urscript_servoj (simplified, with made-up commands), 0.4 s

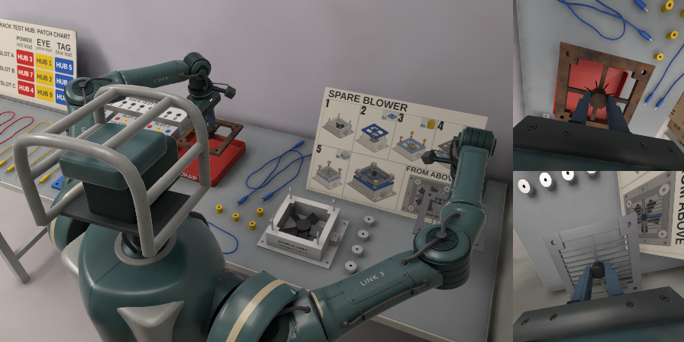R joints 101 35 -102 50 -79 91 -89, 608 -335 144, 1 1 -100, 97 22 1, 22. L joints 119 50 -123 78 -70 84 -56, 528 364 155, 1 -1 -100, -98 -21 -1, 29. Torso joints 366. Base. Camera -224 -486 968, 56 50 -66, 62 -78 -7
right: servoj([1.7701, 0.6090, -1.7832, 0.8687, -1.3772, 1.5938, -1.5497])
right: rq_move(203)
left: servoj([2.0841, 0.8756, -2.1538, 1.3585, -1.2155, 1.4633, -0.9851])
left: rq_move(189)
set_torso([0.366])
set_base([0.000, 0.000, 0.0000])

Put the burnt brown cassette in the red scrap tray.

right: servoj([1.7712, 0.6101, -1.7830, 0.8699, -1.3772, 1.5946, -1.5496])
right: rq_move(224)
left: servoj([2.0231, 0.9103, -2.1471, 1.1978, -1.2384, 1.4683, -1.1614])
left: rq_move(207)
